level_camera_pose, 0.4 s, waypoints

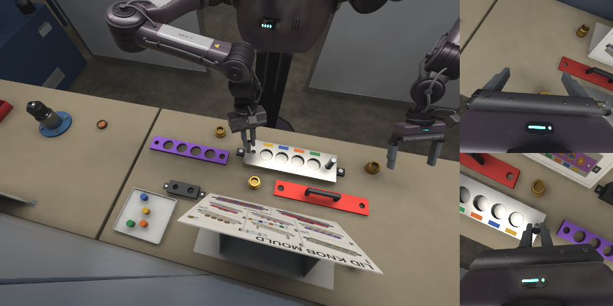R 36 658 385, 9 94 -34, -96 -1 -27, 15. L 509 631 289, 5 74 -67, -100 0 -7, 110. Base. Camera 767, -4 88 47, 100 4 0
R509665346509594466404499473015 L627658322505574433400500493110 B500500500

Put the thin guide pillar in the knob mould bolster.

R514666348511594467405500469009
